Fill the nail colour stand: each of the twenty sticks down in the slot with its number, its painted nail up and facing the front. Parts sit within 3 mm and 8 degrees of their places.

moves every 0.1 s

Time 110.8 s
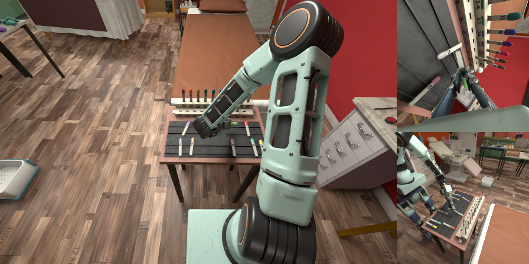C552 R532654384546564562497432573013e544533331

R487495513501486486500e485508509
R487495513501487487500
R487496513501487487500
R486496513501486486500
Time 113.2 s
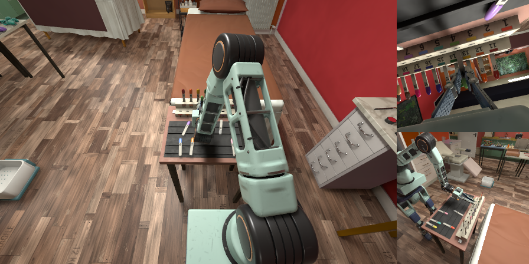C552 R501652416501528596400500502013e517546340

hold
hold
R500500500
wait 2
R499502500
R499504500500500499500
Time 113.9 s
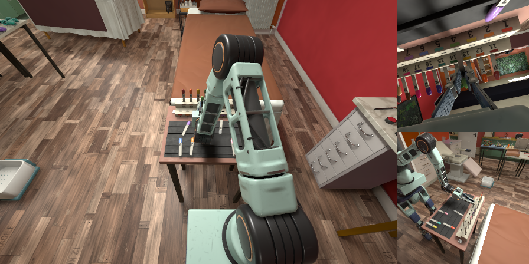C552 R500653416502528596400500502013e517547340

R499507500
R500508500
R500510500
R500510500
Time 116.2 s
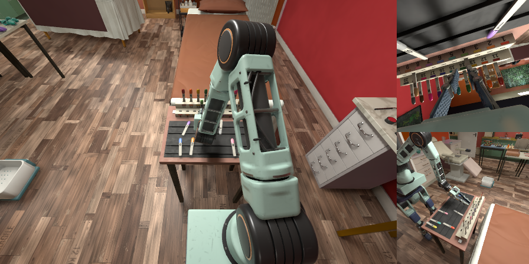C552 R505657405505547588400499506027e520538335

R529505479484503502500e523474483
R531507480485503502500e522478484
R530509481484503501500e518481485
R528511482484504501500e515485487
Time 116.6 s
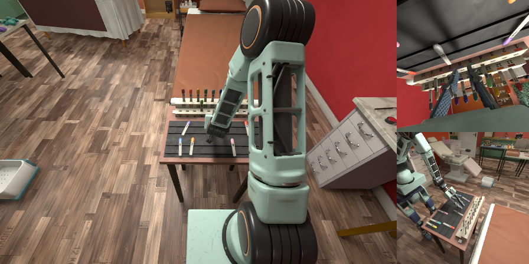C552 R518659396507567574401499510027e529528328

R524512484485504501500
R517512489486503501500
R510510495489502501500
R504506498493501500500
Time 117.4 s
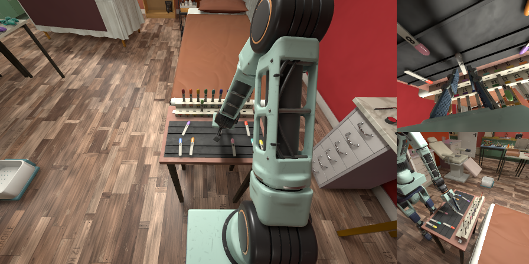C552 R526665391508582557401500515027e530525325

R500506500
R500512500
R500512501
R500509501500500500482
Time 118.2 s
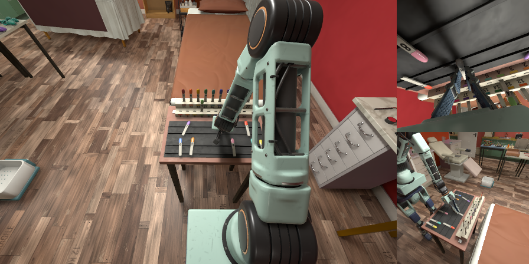C552 R526670392509582557401500515013e531529329

hold
R499496500500502502495
R498491500500505504500
R498485501500509508500
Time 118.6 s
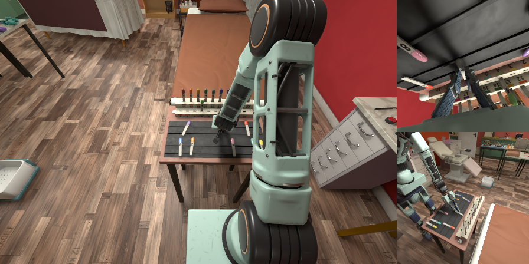C552 R526668392508582557402497519013e531527328

R498482502501512512500
R501485502501513514500
R502491502501513514500
R502495503502514514500
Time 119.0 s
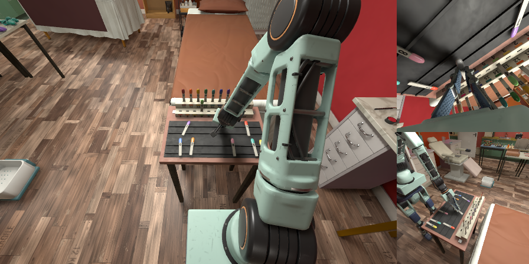C552 R526662392503582557409478536013e539523323

R503496503502514514500
R504497503501513514500
R504497503501513514500
R504496504501513514500
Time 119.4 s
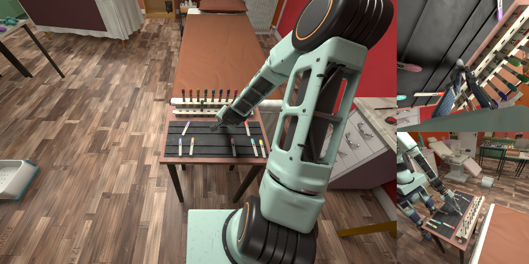C552 R527661394498581558425460553013e550525322

R504495504501513513500
R505495504501513513500
R505495504502514514500
R506495504502514514500
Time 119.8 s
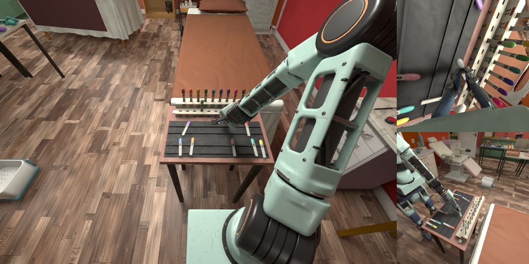C552 R529659395494579561448446566013e560526319

R506494504501513514500
R506494505501513514500
R507495505501513513500
R508495505502513513500
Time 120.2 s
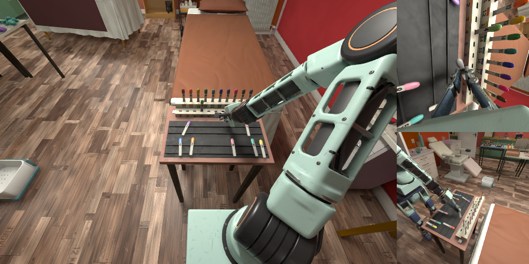C552 R532656397491577563474437573013e571529316

R508495505502513514500
R509494504501513514500
R509494504501513513500
R509495505501514513500
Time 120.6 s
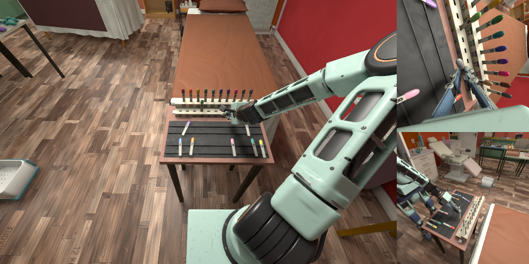C552 R536654399488573567502433574013e581534311

R510496505502514514500e527518489
R510496505502513514500e528519487
R510495504502513514500e525518487
R511495504501514514500e522517487
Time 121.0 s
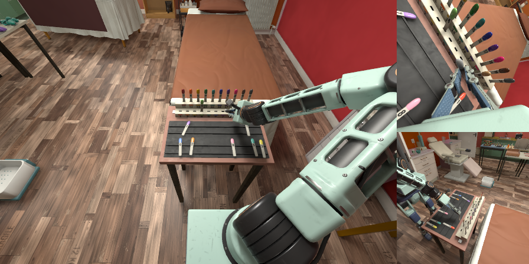C552 R540652401488569571531435569013e591541306

R511496504501514513500e521518487
R512496504501514513500e520519487
R512496504502513513500e519519487
R513497504502513514500e518519487
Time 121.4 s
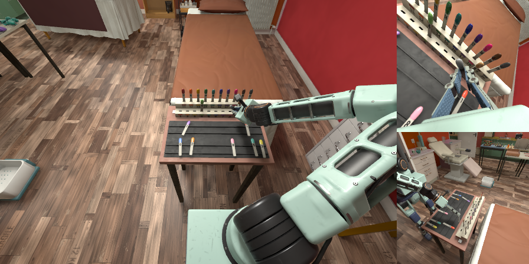C552 R546650403489566574557443559013e600548300

R513497503501513514500e518521486
R513497503501513514500e517521486
R514497503501514513500e515521487
R514497503502514513500e514521487
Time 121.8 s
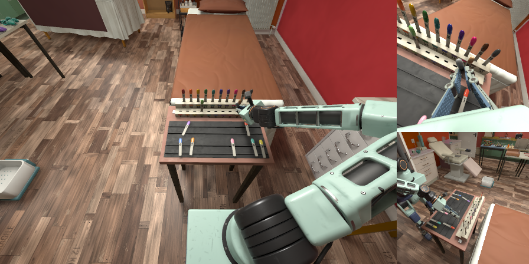C552 R552649404491563577578456544013e607557295

R514498503502514514500e513521487
R514498506501513514500e511521489
R514498510501513513500
R513499514501514513500
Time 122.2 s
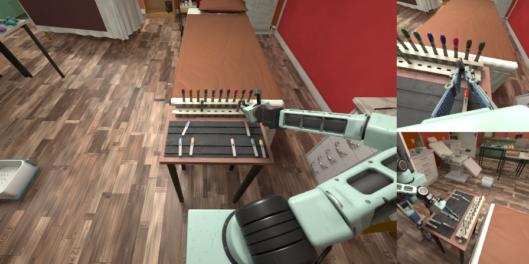C552 R557648406494560580592471528013e611566290

R511500517501514513500
R509502517501514514500
R507504515502513513500
R505506510502510510500
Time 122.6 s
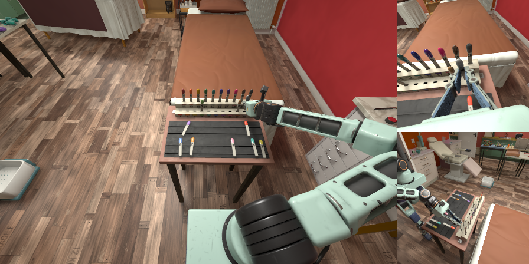C552 R562648414500558582600493505013e613576292

R503507505501507508500
R502506502500504504500
R501505500
R500504500
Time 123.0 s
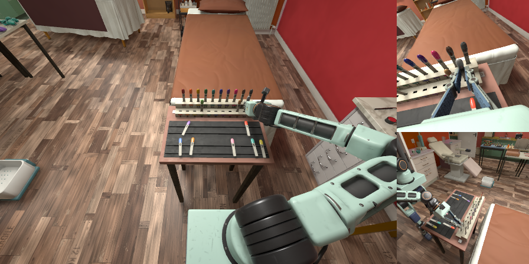C552 R563651415501557582600500498013e613582292

hold
hold
hold
R499502500
R499505500501501500500
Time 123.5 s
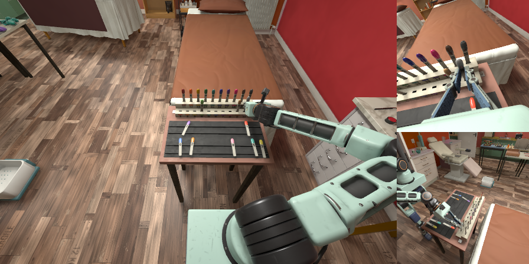C552 R563652415501557582600500499013e613582292

R500508500
R500509500
R500509500
R499510500
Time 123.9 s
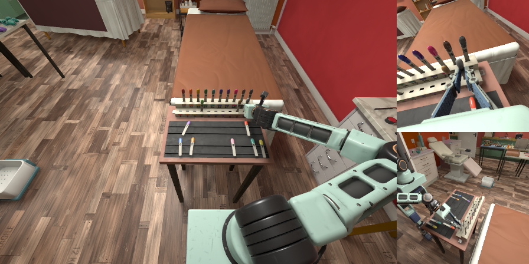C552 R563656415502557582600500497013e613587292

R500509500
R500506500
hold
hold
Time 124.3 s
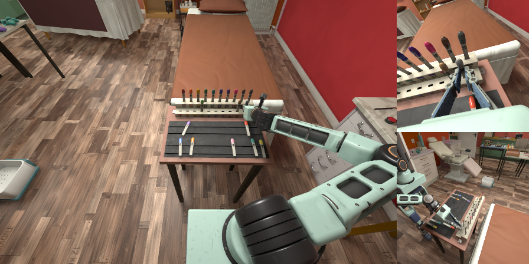C552 R563658415502556583600500498013e613589292

R500502500499500500514
hold
hold
hold
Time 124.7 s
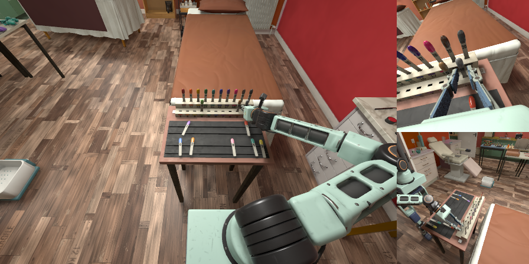C552 R563658415502557582600500498027e613589293

R500498498
R500497494499500500500
R500495487495499500500
R500493480488499500500
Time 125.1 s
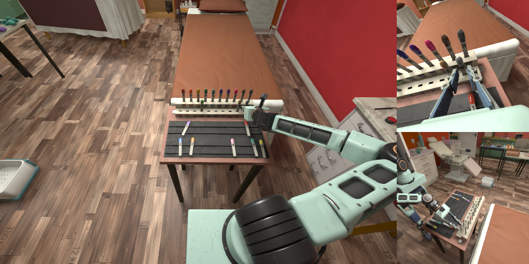C552 R563657412501559580600500498027e614585291

R501494475483500500500e491442505
R501497472481500500500
R502500470480499500500
R503502469480499500500e479448506
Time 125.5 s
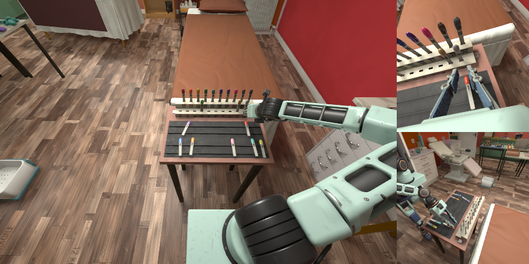C552 R563656400501578562600500499027e608560293

R503503468480500500500e481460505
R503503468480500500500e485473504
R503503468479499500500e490483504
R502504468479499500500e494493505
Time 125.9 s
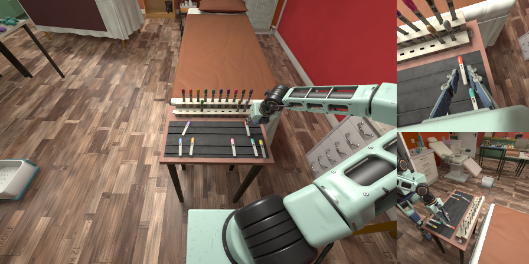C552 R565657387500593537600500500027e602547295

R502504468480499500500e497500506
R502504467480499500500e498503507
R502505468480499500500e498505509
R501506467479499500500e497508513
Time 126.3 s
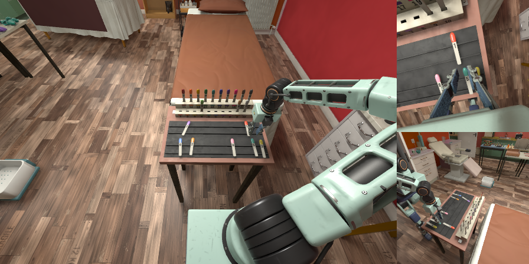C552 R565659373500600509600500501027e601548297

R501509469479500500500e497511516
R502512472480500499500e496514520
R502513479482499499500
R501511488484499500500
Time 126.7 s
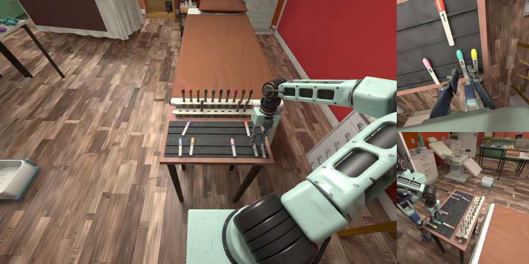C552 R566663361500598481600501502027e600553305

R501509494488500500500
hold
R500502500
hold
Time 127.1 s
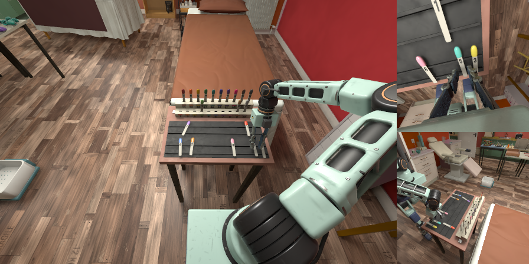C552 R566665360500595470600501502027e598557310

hold
hold
hold
R500506500
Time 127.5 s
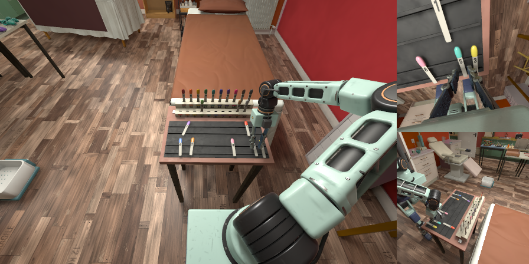C552 R566666360500596471600501502027e598557310

R500512500
R500512500500500499500
R501509500500500499482
R500506500
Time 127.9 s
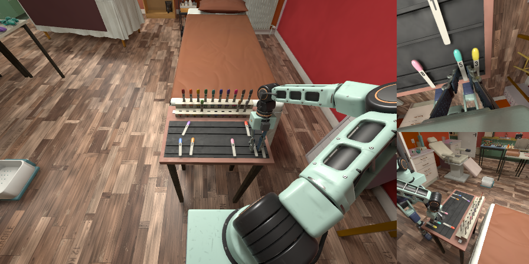C552 R566670359500595470600500502020e598559311

hold
hold
hold
hold
R500495500503500500495
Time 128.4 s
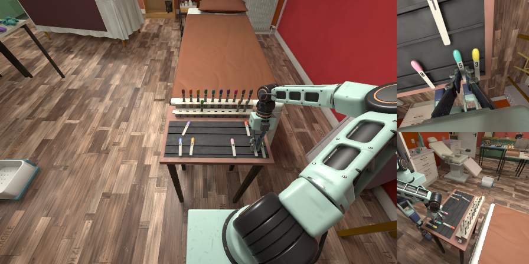C552 R566671360500595470600500502013e598560311

R498488501507500500500
R493480505512500500500
R488476511516500501500e504475475
R480479519519500501500e501478480
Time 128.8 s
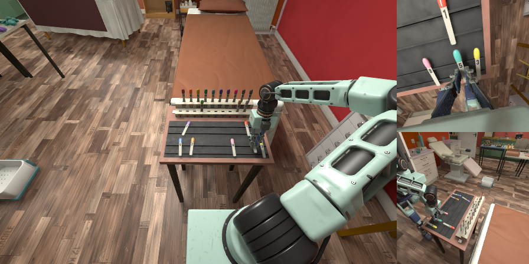C552 R563663362501599487600500502013e599551304

R474484526519501501500e496482491
R469488530519501500500e491484499
R469491530519500500500e490487503
R469492529520500500500
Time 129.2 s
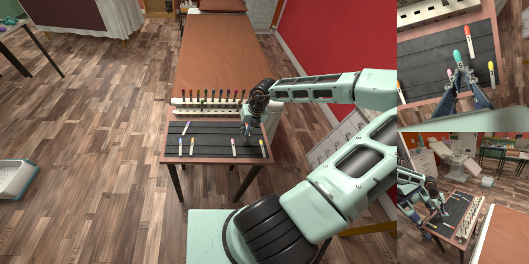C552 R551657374501599515600499501013e596544302

R468491530520500501500
R468492529519500501500
R469493529519501501500e490501515
R469494528519501500500e495513518
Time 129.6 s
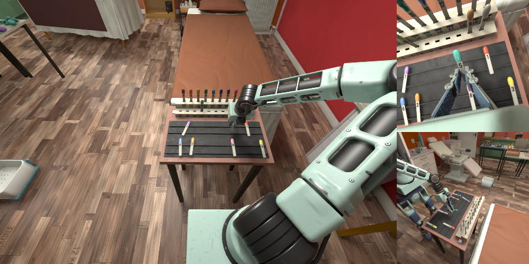C552 R538654387501591542600499500013e590541308

R467495529520500500500
R467496529520500500500
R468497530520500501500
R469497532520500501500
